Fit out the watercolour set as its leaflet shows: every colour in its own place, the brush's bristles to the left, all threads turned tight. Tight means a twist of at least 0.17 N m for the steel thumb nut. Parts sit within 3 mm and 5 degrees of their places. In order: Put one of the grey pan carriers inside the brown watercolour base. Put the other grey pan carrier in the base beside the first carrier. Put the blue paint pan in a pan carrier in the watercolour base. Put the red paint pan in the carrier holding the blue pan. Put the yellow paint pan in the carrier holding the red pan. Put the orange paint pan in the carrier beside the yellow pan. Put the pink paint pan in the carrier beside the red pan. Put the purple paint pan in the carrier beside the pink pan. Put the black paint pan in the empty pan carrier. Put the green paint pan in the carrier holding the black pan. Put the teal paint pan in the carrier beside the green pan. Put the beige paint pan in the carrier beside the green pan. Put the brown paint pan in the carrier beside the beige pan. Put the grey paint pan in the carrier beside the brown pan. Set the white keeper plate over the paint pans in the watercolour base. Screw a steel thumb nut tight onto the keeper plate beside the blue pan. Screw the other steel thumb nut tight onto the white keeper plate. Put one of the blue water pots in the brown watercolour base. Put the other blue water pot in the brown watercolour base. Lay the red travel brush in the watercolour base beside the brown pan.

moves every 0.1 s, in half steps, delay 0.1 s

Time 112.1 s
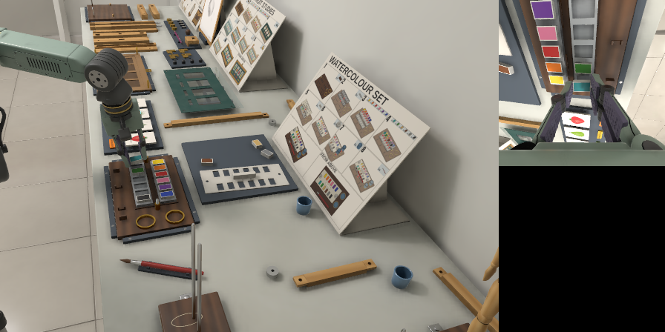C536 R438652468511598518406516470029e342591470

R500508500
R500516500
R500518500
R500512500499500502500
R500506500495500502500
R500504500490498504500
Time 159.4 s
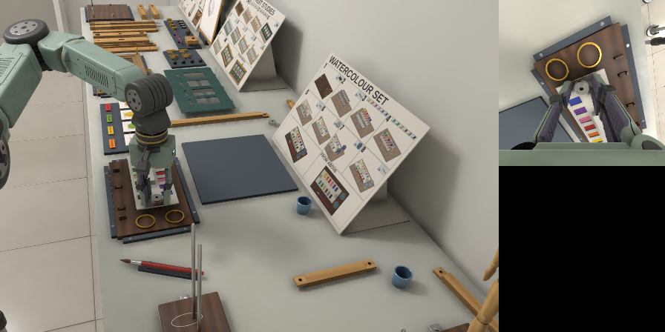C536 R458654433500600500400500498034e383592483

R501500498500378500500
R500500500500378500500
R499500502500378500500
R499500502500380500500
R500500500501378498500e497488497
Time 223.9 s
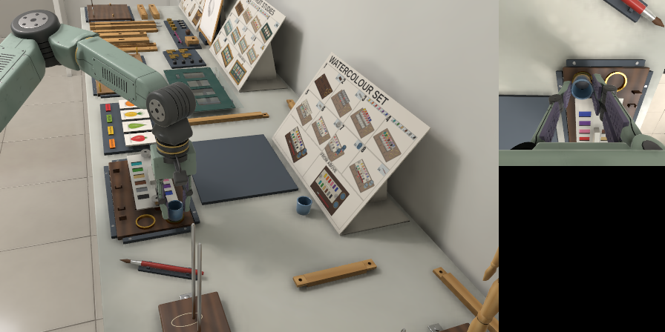C536 R470655426500600500405500468034e394584473

hold
hold
hold
R500502500498498499511
hold
R500500500500500500500
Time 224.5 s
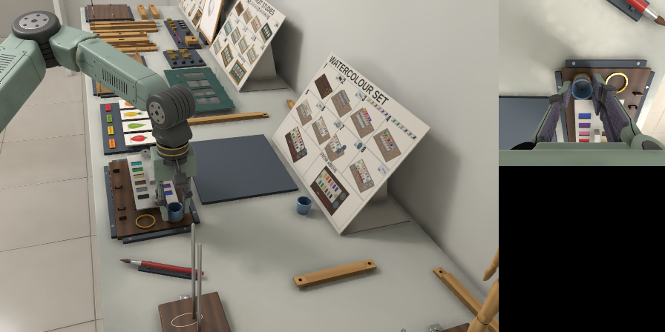C536 R469656426500600500405500467035e393585474

R500500500
hold
hold
R500490500
R500470500
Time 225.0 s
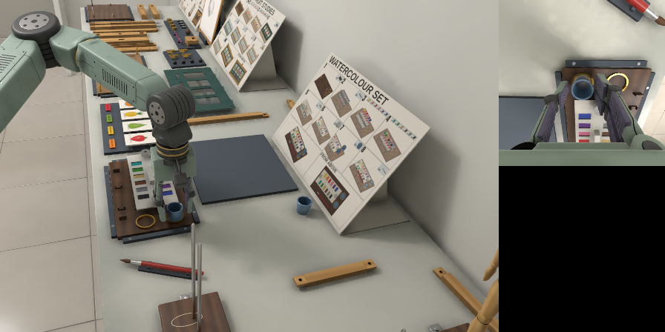C536 R469656426500600500405500468046e393585474

R515456504500494500500
R538452509500482500500
R570464514500468500500
R602482521500456500500
R622496526500452500504
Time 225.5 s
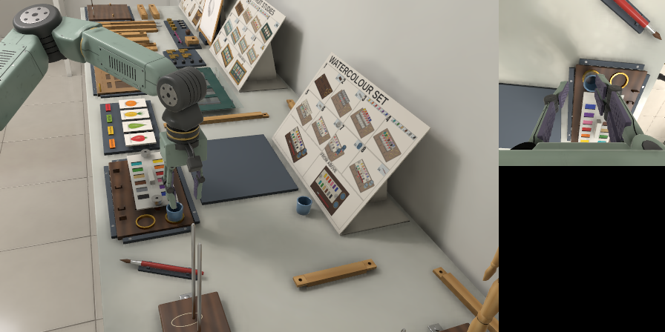C536 R477646427500600500410500456046e398580471

R628502528500450500500
R629502527501448498500
R627502525501448498500
R626502527501448498500
R628502528502448497500
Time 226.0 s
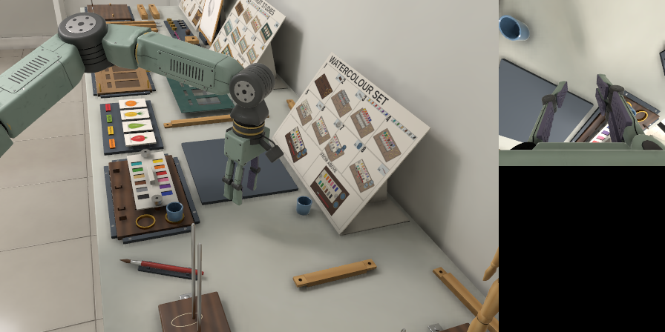C536 R509646434499600499438499422050e424581462

R622504526502452497500
R620506525502454497500
R595514521502462497500
R560522514504474498500
R528522509504486498500
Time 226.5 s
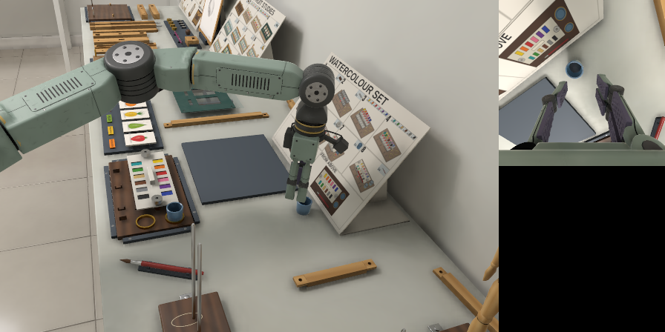C536 R540647439499600499475498403050e450588444

hold
hold
hold
hold
hold
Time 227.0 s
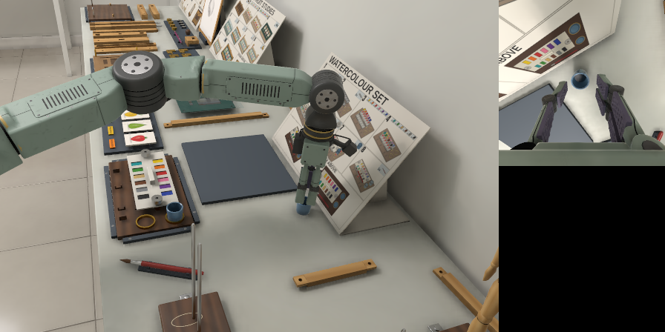C536 R543650441500600500481500402050e453590441

R502508504
R502518507
R501522506
R499522502
R500526500
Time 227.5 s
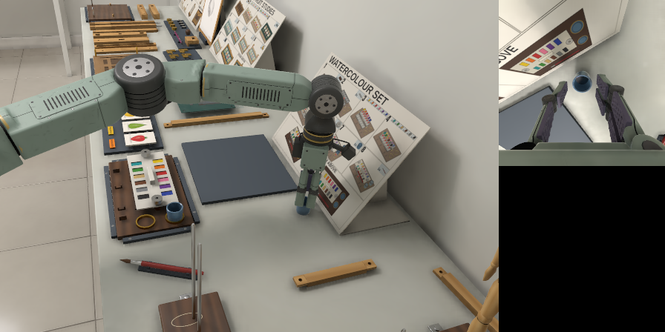C536 R543653442500600500481500402050e453592441

R500532500
R500524500
R500512500
R501504498
hold
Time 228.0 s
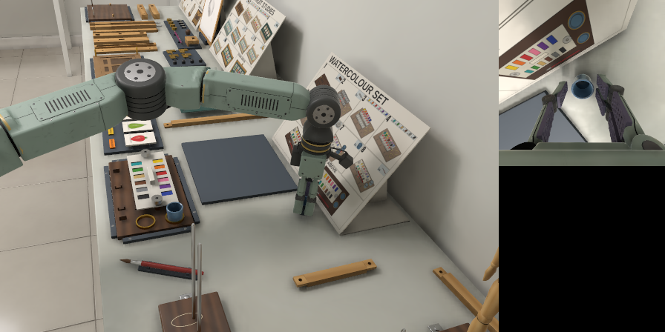C536 R543658442500600500481500402050e453595442

hold
R500500500498500499481
hold
hold
hold
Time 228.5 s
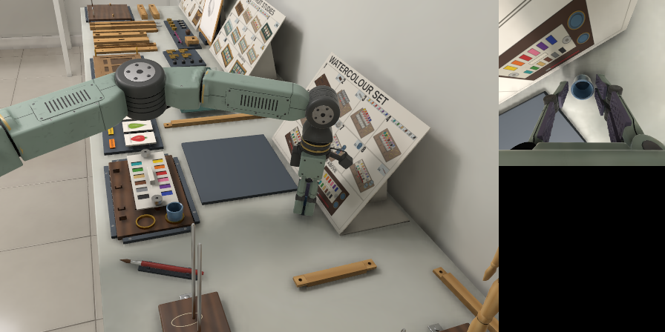C536 R543659442500600500481500402043e453595442

hold
hold
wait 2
R500486500
R497468500500502500500
R491442498500510500500
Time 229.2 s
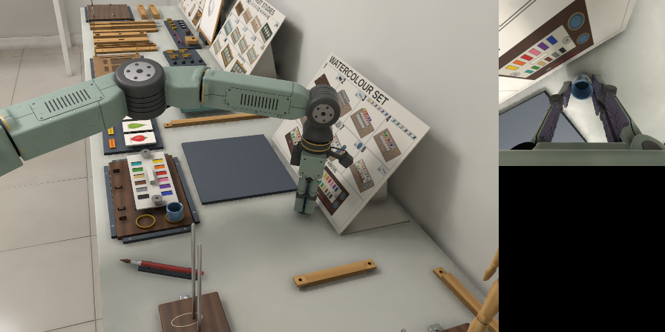C536 R543657441500600500481500402034e453595442

R478428496500518500500
R444432487500528500500
R406452478500534503500
R384476473499536502500
R376490470498538503500
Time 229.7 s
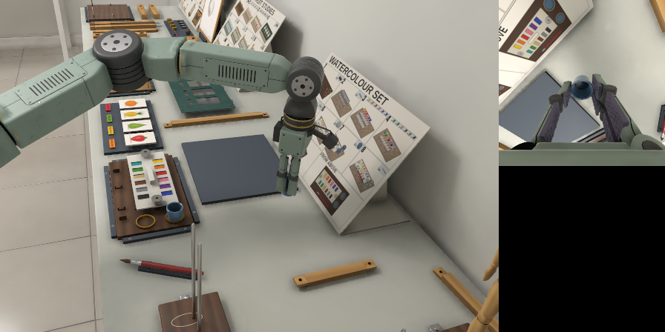C536 R529642438501600501460501408034e442584450

R376498470498538503500
R373500467498538503500
R373502467498538503500e404496545
R375502469498538503500e411520543
R376502470498538503500e411524537
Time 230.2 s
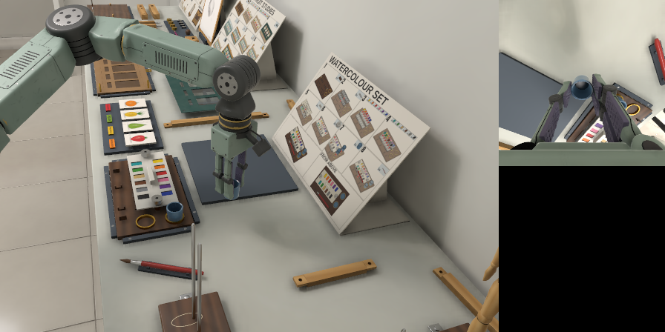C536 R497642431501600500432501427034e416578465

R375500469499538502500e407516529
R375502469500538503500
R379508470500538503500
R390526473498536503500
R409544477498532503500
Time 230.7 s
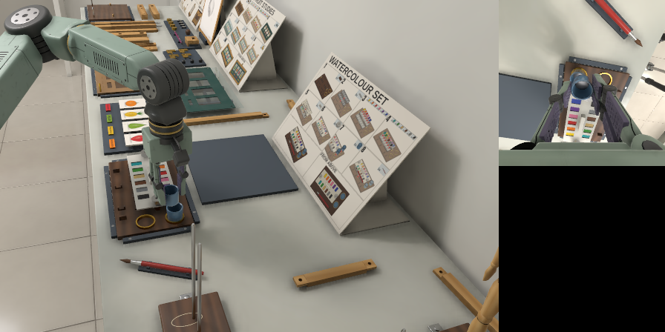C536 R465643423501600501411501454034e392582473

R441548485498524503500
R475538493499514502500
R494522498
hold
hold
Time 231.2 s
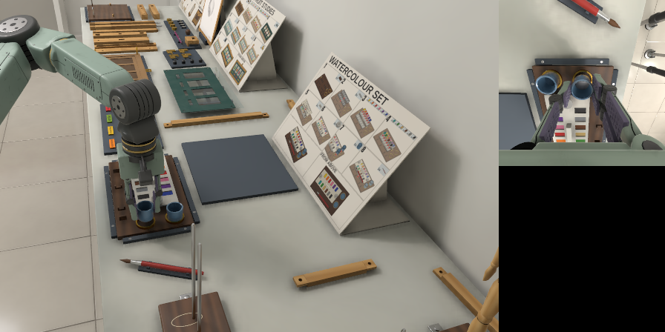C536 R454652421500600500405500468034e382588475

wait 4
R500508500
R498516499
R498518499
R500512500
R500508500
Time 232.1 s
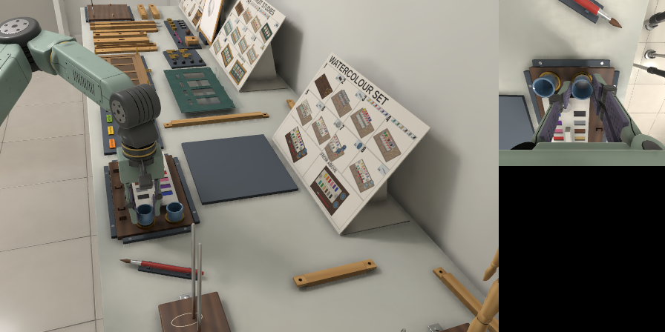C536 R454654420500600500405500468034e382589475

R500508500
hold
hold
hold
R500500500500500500511
hold
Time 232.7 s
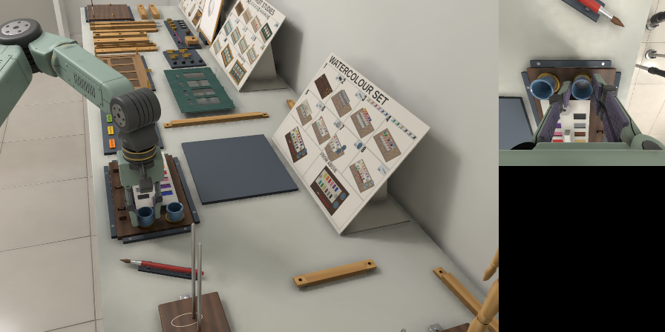C536 R454656420500600500405500468034e383590475

hold
hold
hold
hold
R500490500
R500472500
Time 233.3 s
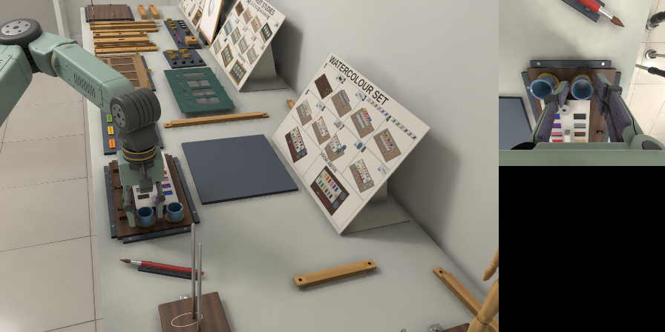C536 R454656420500600500405500468046e383590475

R505458491500490500500
R514454475500470500500
R527464455500448500500
R540482432500432500500
R547496420500422500480e603472479
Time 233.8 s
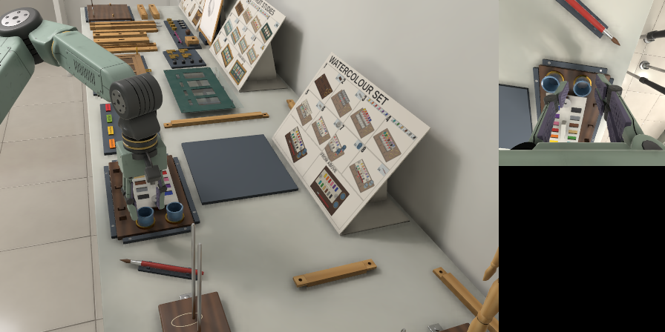C536 R457646415500600500414500449046e388582473

R549502414500418500500e611494477
R547510417498420499500e608516478
R543520425498424499500e596514474
R533528445498440499500e571504474
R519530466500460500500e543502483
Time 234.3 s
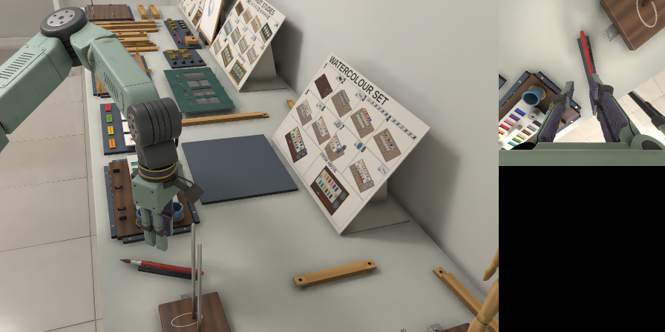C536 R469648395500600500466500406026e415580466

R507522488498480499500e515504494
R501512498498492499500
hold
R500500500
hold
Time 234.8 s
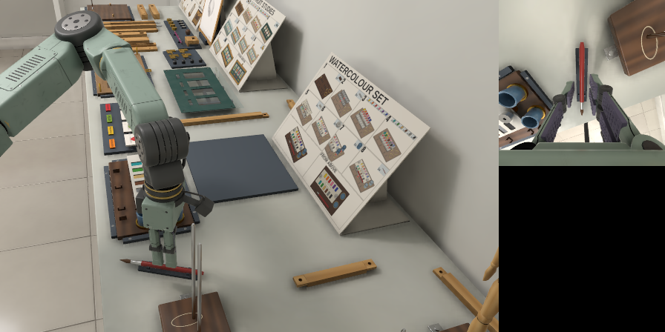C536 R471653390500600500485500401026e420580464

hold
R500522500
R500540500500498500500
R500542500
R500528500
R500516500
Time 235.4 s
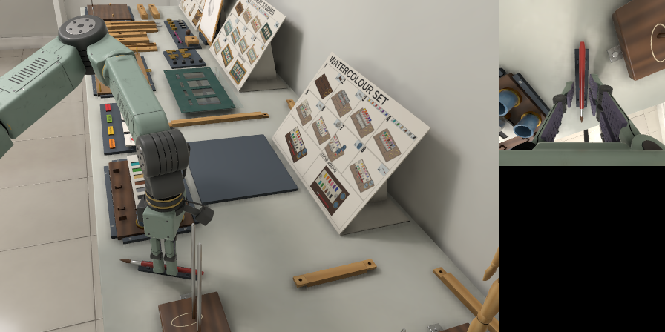C536 R471659390500600500486500401026e422583464

R500506500
hold
R500500500500500500481
R500502500
hold
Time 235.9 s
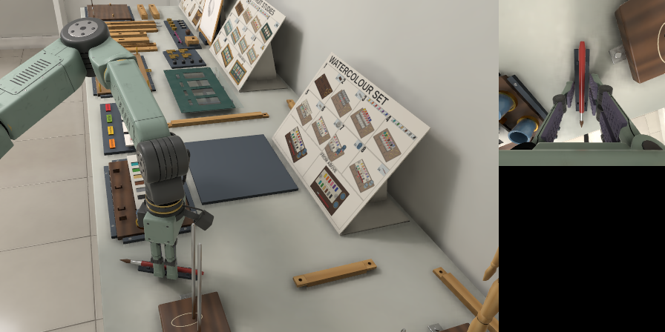C536 R471661390500600500486500401025e422583464

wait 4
R500500500500500500497
R500500500500500500497
R500500500500500500497
R500500500500500500497
R500500500500500500497
R500500500500500500497
R500500500500500500497
R500500500500500500497
R500500500500500500497
R500496500500500500497
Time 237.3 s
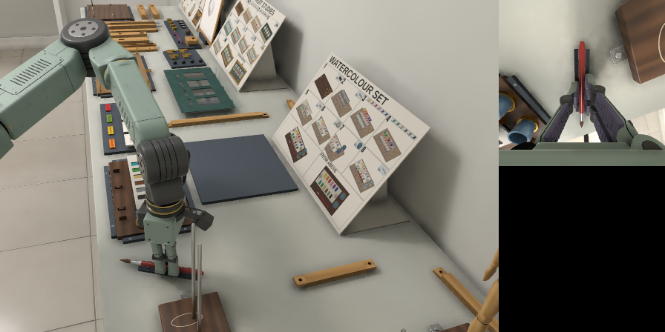C536 R471661390500600500486500401009e422584464

R500484500500500500497
R499470502500502500497
R495450506500514500497
R487436517500526500500
R466440547500540500500
